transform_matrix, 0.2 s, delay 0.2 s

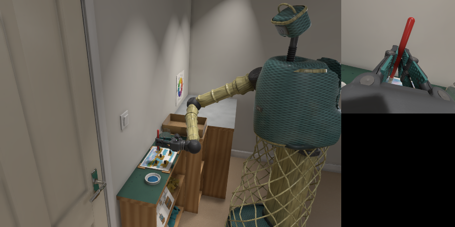R 771 -179 181, 87 -50 1, -50 -87 0, 12. Camera 1033 1161 944, -23 -89 -38, -97 24 1
matrix: -0.003 -0.502 0.865 0.771 0.005 -0.865 -0.502 -0.179 1.000 0.003 0.005 0.181; gripper: 0.012

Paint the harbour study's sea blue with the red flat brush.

matrix: -0.001 -0.498 0.867 0.806 0.003 -0.867 -0.497 -0.088 1.000 0.002 0.002 0.170; gripper: 0.000
